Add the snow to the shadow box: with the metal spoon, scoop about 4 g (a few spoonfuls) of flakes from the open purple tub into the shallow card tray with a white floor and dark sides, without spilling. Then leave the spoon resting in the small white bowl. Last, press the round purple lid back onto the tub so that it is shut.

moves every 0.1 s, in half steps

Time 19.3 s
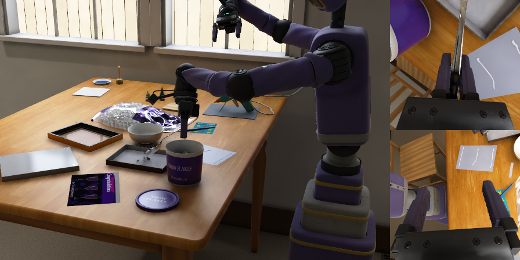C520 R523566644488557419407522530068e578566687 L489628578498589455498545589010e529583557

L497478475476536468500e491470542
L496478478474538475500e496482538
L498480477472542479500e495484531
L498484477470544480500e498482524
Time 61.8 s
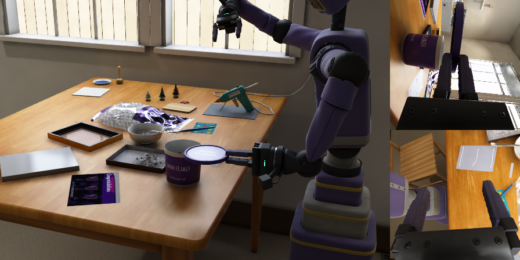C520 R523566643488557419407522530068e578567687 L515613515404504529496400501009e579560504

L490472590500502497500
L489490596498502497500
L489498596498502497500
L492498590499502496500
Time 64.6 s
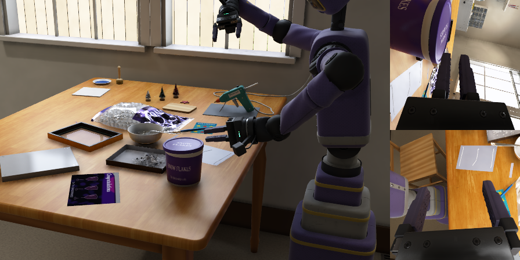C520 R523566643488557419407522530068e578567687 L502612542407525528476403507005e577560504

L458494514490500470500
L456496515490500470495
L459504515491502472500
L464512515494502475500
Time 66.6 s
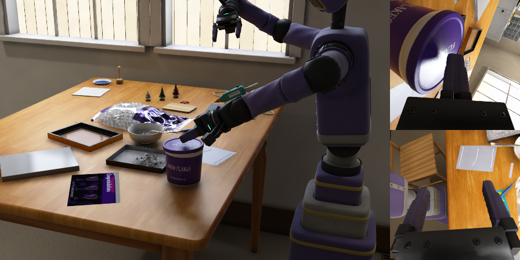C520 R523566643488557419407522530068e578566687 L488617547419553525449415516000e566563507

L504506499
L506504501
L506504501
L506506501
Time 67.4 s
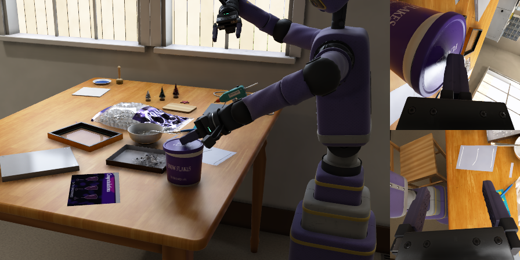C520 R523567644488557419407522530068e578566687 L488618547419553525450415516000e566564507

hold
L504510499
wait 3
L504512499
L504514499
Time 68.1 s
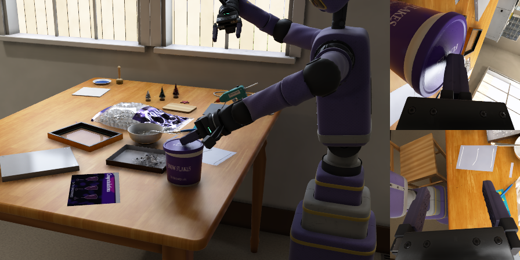C520 R523566644488557419407522530068e578566687 L488619547418552525450415516000e566565507

L504516499
hold
L504516499
L504518499
hold
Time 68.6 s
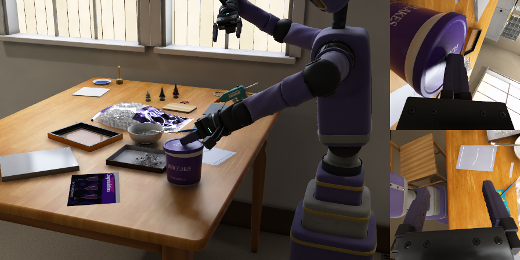C520 R523567644488557419407522530068e578566686 L488619547418552525451414516000e566565507

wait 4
L504518499
hold
hold
L504516499
L504512499
L504510499
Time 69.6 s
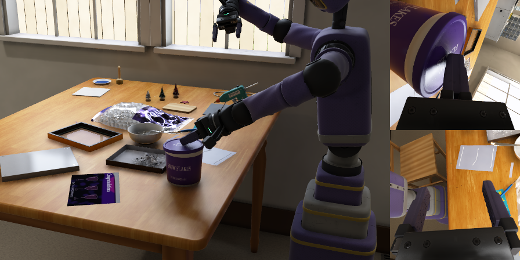C520 R523567644488557419407522530068e578566686 L488619547418552525451414516000e566565507

L505508496
L506508495
L509508496
L509508496
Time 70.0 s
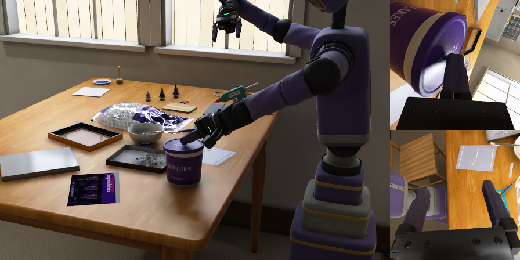C520 R522567644488557419407522530068e578566687 L488619547418552525450415515000e566564507

L510506493
hold
hold
hold
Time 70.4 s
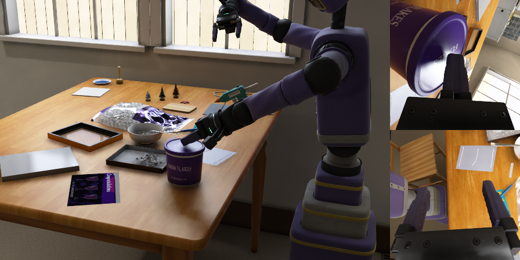C520 R523566644488557419407522530068e578566687 L489619546419553525450415515000e566563506

L508506497
hold
hold
hold
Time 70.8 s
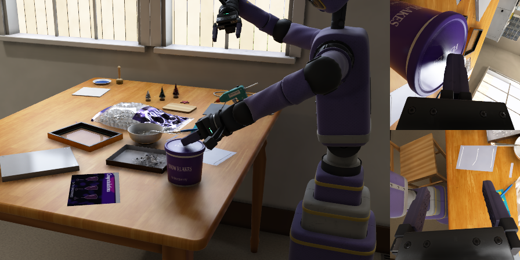C520 R523566644488557419407522530068e578566687 L489619546419553525450415515000e566563506

hold
hold
hold
L504510499
L503512500
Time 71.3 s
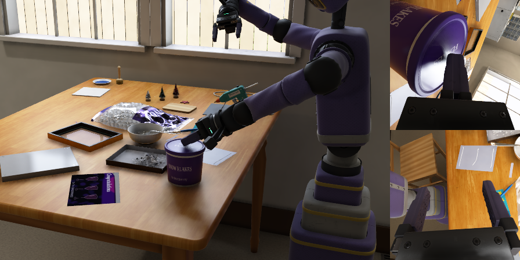C520 R523566644488557419407522530068e578566687 L489619546419552525450415515000e566564506

hold
L504514499
hold
hold
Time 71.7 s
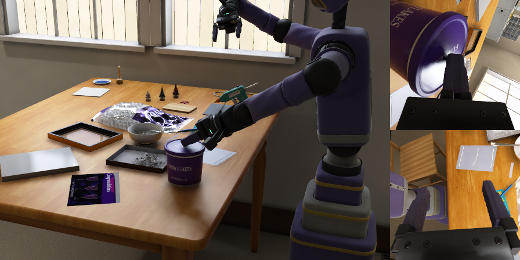C520 R523567644488557419407522530068e578566686 L489619546418552525450415516000e566564506

L504514499
hold
hold
L504516499
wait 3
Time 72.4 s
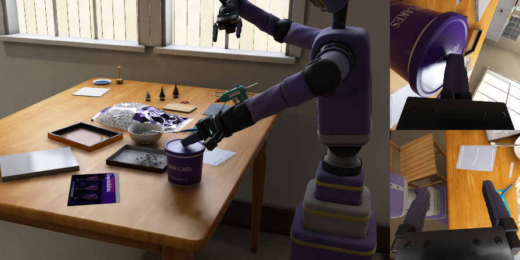C520 R523567644488557419407522530068e578566686 L489620546418552525451414516000e566565506

L503494498
L506484498499500496512
L516458495
L531436492500502500530
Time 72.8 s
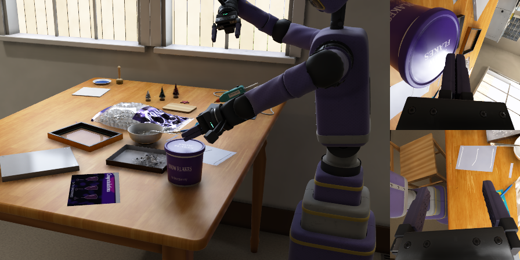C520 R522567643488557419407522530068e578566687 L491613546419553525449415516008e568559507

L540442490
L542458489500500500533
L542468489
L539472489
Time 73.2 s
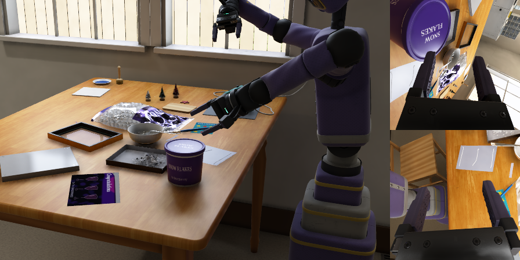C520 R523566643488557419407522530068e578566687 L499604543419553525449415516048e577548507

L527484493
L510494497
hold
hold
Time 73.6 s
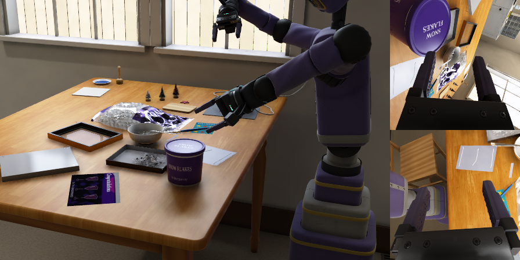C520 R522566643488557419407522530068e578566687 L501603542419553525449415516048e581546508

hold
hold
hold
hold
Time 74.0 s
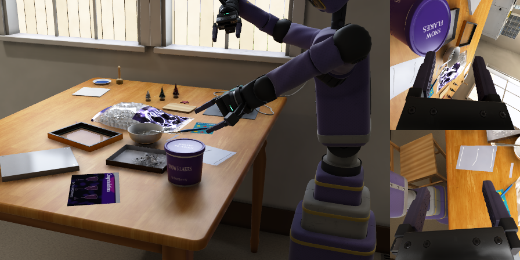C520 R523566643488557419407522530068e578566687 L501603542419553525449415516048e581546508

hold
hold
hold
hold
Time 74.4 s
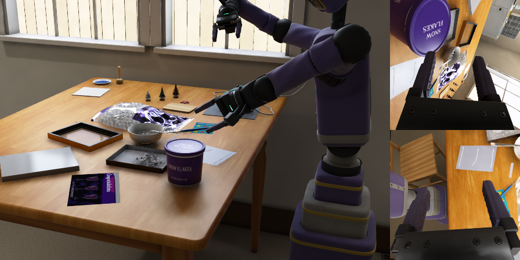C520 R523566643488557419407522530068e578566687 L501603542419553525449415516048e581546508

done
